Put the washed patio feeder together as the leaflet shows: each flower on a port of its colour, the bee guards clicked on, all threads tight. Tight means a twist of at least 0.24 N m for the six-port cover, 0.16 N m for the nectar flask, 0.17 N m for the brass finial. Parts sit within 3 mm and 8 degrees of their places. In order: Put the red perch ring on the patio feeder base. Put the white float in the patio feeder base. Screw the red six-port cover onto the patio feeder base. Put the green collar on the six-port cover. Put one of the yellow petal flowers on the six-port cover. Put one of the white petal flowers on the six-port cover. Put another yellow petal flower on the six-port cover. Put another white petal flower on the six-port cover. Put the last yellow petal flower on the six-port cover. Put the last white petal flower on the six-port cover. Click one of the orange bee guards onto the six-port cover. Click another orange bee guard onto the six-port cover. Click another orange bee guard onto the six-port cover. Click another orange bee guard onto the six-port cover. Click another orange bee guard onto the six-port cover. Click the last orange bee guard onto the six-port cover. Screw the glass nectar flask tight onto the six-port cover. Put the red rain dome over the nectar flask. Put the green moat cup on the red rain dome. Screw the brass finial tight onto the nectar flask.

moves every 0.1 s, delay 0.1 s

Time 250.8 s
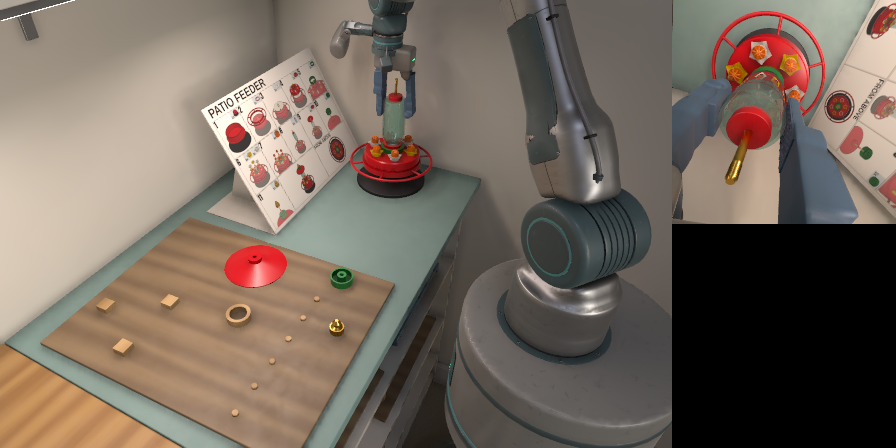C538 R527630524498600500409498541053e562530442

R502497500500503497500
R502498500499505497500
R502498500499506497500
R502498500499506498500
hold
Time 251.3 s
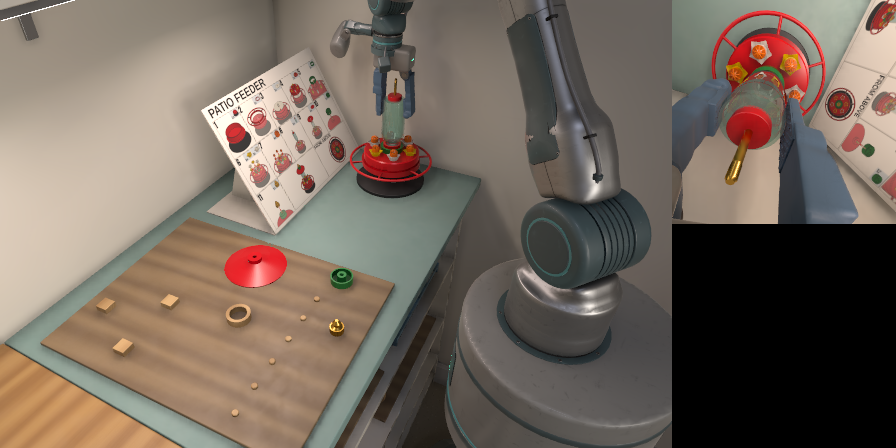C538 R526630524498600500411498545053e562530442

hold
R503498499499503498500
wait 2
R503498498499502498511
hold
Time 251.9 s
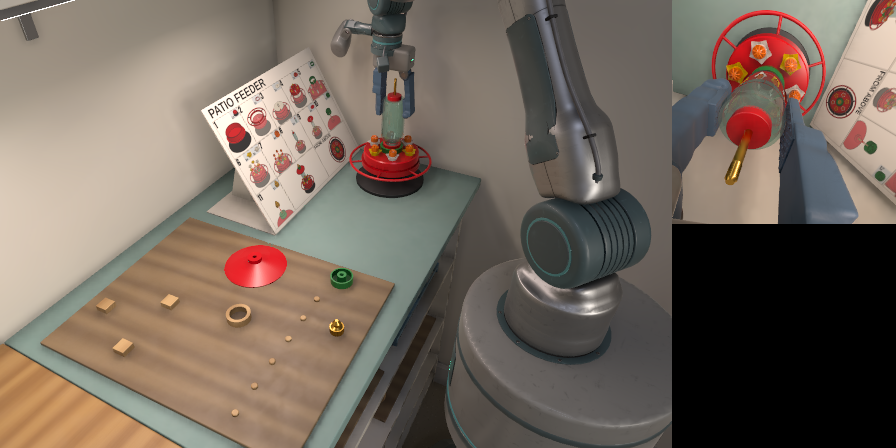C538 R526630525498600501412498547053e562530442

hold
hold
hold
R499498497
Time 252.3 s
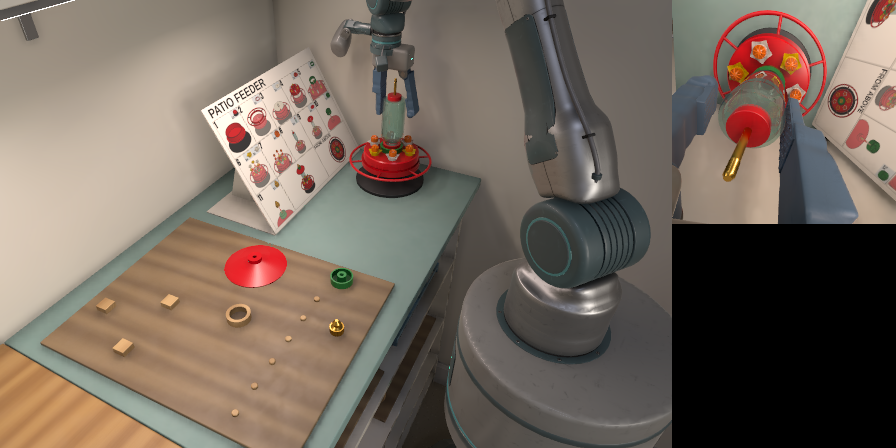C538 R527629525499600500413499549064e562531442

R495498494
R489498484
R484499474
R480498464
